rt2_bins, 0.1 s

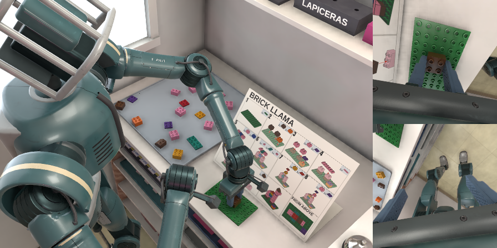R 298 -77 214, -7 26 -96, -5 -96 -26, 110. L 469 79 34, 0 1 -100, -71 -70 -1, 30. Base. Camera 347 -661 1120, -3 70 -71, 100 3 -1

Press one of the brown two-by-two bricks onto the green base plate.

0 128 128 128 128 128 128 0 128 128 128 128 128 128 255 128 128 128
